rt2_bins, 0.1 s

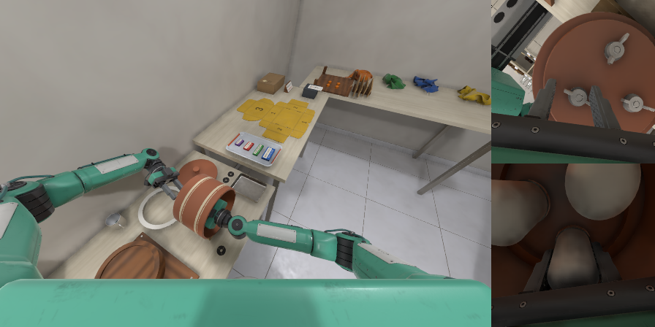R 465 206 168, 51 86 1, -78 47 -41, 49. L 498 284 167, -63 -68 -38, 76 -42 -49, 45. Base. Head 0 48. Camera 135 2 768, 67 0 -75, 0 -100 0

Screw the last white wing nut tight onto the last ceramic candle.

0 128 128 128 128 128 128 165 130 127 126 128 128 128 178 128 128 128 128 128
